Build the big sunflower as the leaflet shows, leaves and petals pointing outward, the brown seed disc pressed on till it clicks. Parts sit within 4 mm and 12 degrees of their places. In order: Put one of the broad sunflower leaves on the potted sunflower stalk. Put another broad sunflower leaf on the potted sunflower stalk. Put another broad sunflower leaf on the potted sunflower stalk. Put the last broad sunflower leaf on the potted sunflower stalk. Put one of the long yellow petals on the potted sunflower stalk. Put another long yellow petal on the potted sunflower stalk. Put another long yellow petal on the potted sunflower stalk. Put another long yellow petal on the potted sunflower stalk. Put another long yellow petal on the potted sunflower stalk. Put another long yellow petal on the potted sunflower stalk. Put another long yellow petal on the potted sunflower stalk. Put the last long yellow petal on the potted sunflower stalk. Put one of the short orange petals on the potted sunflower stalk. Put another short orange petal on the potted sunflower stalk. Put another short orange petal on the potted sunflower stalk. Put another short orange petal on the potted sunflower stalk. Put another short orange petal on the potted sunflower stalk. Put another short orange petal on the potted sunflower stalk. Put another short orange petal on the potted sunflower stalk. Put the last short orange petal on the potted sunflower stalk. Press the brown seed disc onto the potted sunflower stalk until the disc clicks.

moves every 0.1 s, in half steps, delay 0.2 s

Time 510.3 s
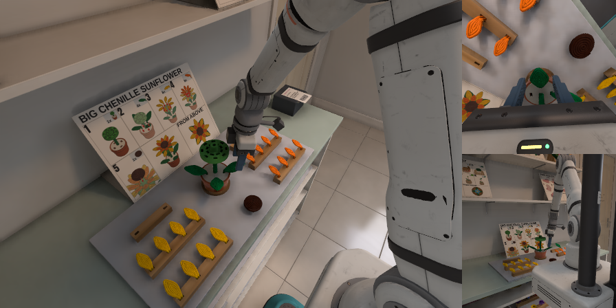C545 R507634376487599499514501401049e540504324

R521502565499424501500
R511504561499416501500
R507504556499416501500
R506506555499416501500
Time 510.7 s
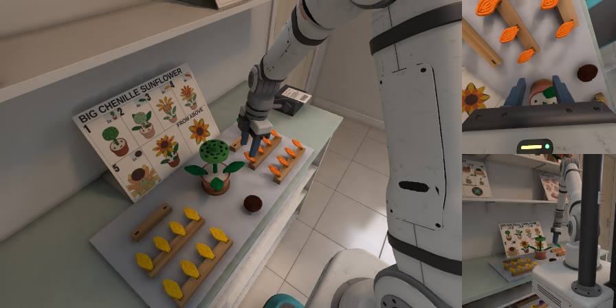C545 R514632388488599494548501413049e544508331

R504506556499416501500
R503506558499416501500
R500506558499416501500
R498508557499416501500
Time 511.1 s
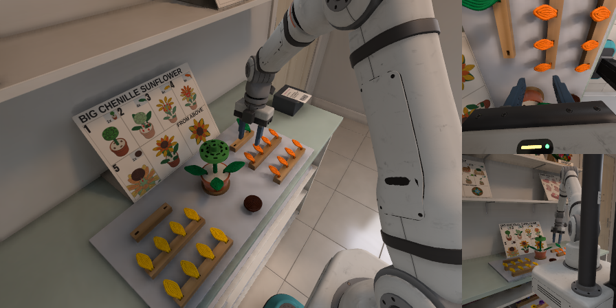C545 R516633400493599487590500456049e543517340

R498508557500416500500
R500508558500416500500
R499510559499416499500
R497512561499416499500
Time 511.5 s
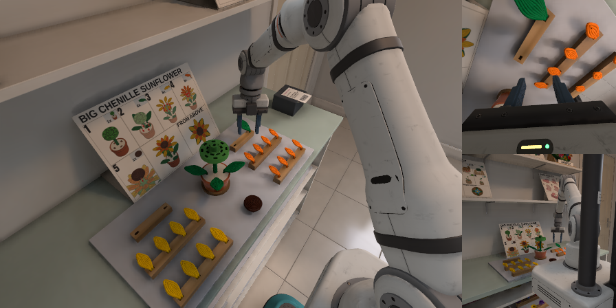C545 R516635412502599484599501515049e540527348

R493516571500424500500
R489518584500438500500
R489524584500458500500
R490526568
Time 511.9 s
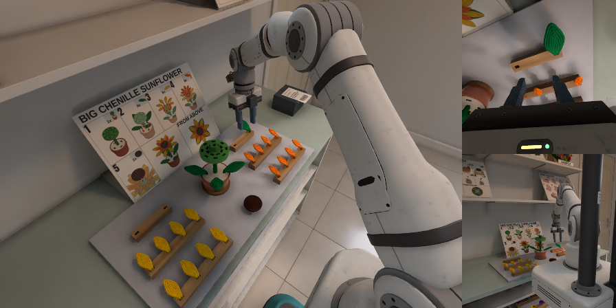C545 R515637425511599487574500567049e536539354

R494522541
R498514517
R499506504
hold
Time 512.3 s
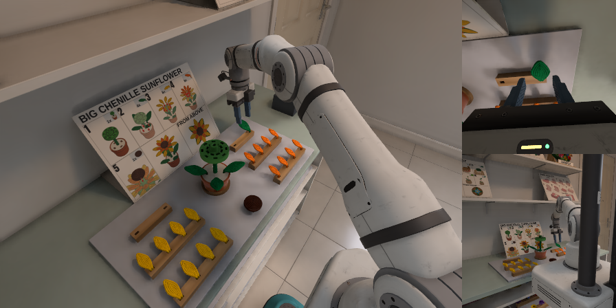C545 R513642439514598489561501580049e534558362

hold
R500500500
hold
R500506500500498500500
R500516500
R500524500
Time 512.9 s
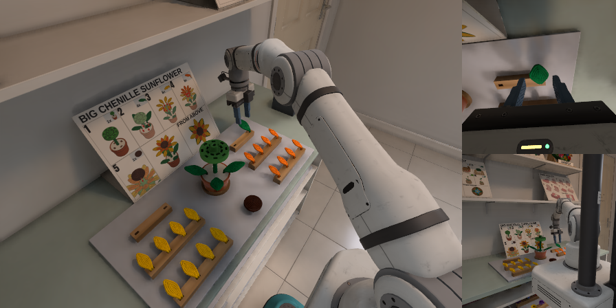C545 R513643440513599489561500579049e534559362

R500528500
R500526500
R500522500
R499512501
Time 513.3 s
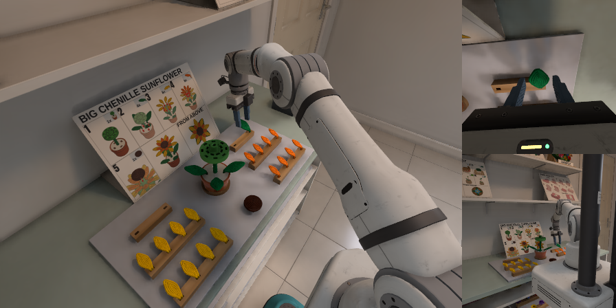C545 R512647440514599489560500580049e534561363

R500504500
hold
hold
hold
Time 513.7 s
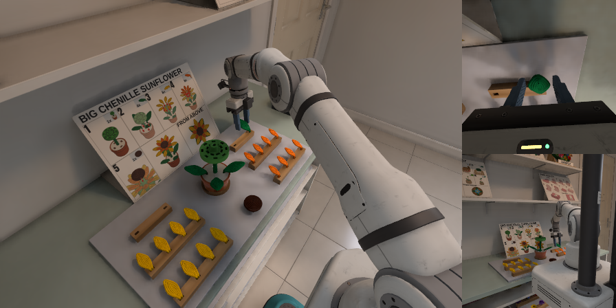C545 R512650440514599489560500580049e534563363

R500500500500500500460
R500500500500500500460
R500500500500500500460
R500498500500500500460
hold
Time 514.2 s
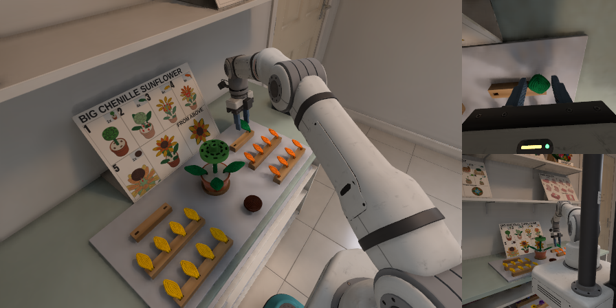C545 R512650440514599490560500580040e534563363

hold
R500494500
R500488500
R500478500
R500466500
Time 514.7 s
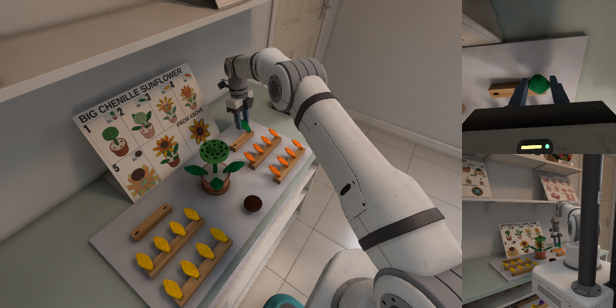C545 R512650440514599489560500580039e534563363

R494458492
R485458475500504500500
R469462454501518501500
R457466434503536503500
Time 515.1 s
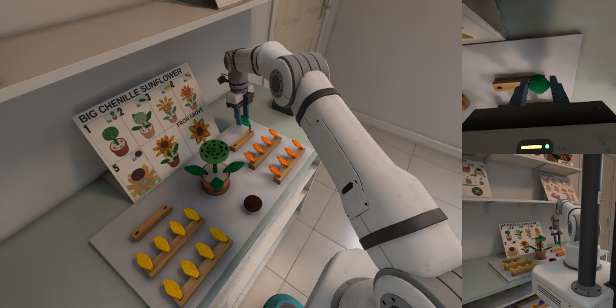C545 R512644440513599490560500580039e534559362

R447470422504552504500
R444476416504560504500
R444480416506564503500
R446484418506566503500
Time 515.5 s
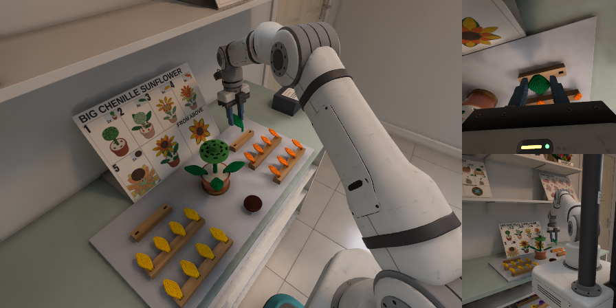C545 R504637427509599489577500564039e531543355

R446486418506558503500
R450488419506542503500
R459492430501524501500
R470496447500510500500
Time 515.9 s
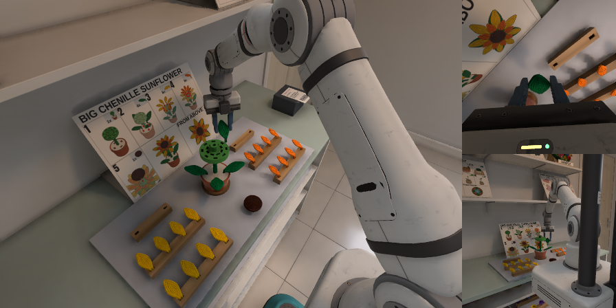C545 R492633410502600491597500525039e528529344

R484500468
R493500485
R498500493
hold
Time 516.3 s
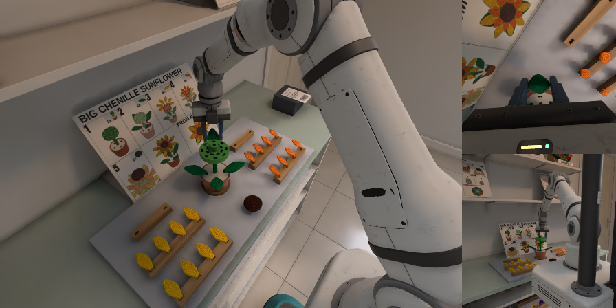C545 R486633399501600492599500514039e525523338

R500500500
hold
hold
R501502487
R504504476
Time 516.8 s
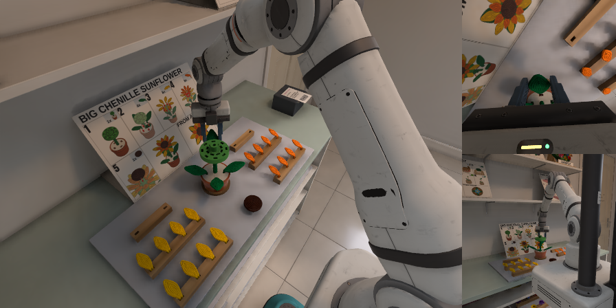C545 R485633398501600492599500514039e525522337

R505504466499502501500
R505504463
R505506466
R504506470
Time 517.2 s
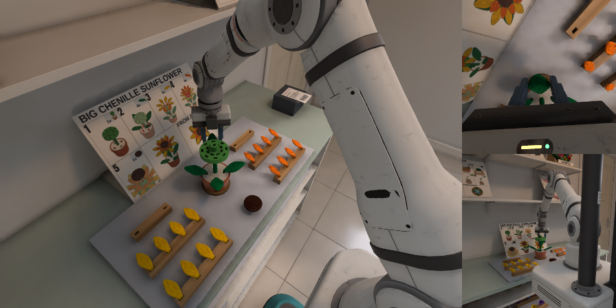C545 R486634393500600492599501513039e525520336

R502504483
hold
R500502500
hold
